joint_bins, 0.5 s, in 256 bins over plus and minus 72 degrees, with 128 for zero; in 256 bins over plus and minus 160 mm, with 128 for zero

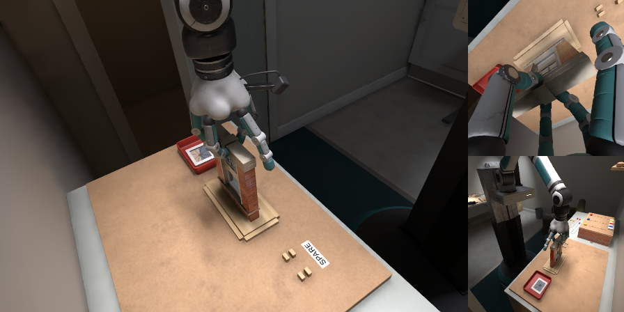R joints 6 47 86 0 49 -18, 662 -69 198, -1 0 -100, 98 21 -2, 24, tips 0 -22 145, 89 -29 145, 11 15 145, -12 15 145, -95 -31 143. Torso joints 860. Camera 747 347 551, -16 -72 -67, -94 31 -11

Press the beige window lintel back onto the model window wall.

128 126 129 128 129 128 15 128 128 128 128 128 128 128 128 128 128 128 128 128 128 128 129
